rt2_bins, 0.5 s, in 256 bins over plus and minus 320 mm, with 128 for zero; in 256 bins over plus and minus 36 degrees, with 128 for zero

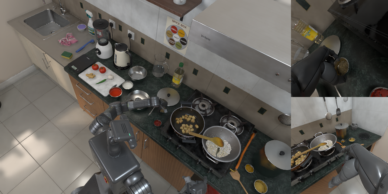R 301 -343 354, 40 58 -71, 82 -57 0, 72, tips 15 -12 123, 15 105 124, 6 44 75, -10 40 66, -22 39 60. L 579 242 45, -1 3 -100, -99 -14 1, 34, tips 15 -13 124, 15 -80 126, 6 -44 65, -10 -42 58, -22 -42 53. Base. Camera -150 -412 1499, 38 46 -80, 81 -58 5

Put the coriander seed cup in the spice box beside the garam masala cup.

0 128 128 128 128 128 128 63 128 128 128 128 128 128 128 128 128 128 128 128 128 128 128 110 149 158 127 128 128 203 128 128 128 128 128 128 128 128 128 128 128 128 128 128 128 128 128 128
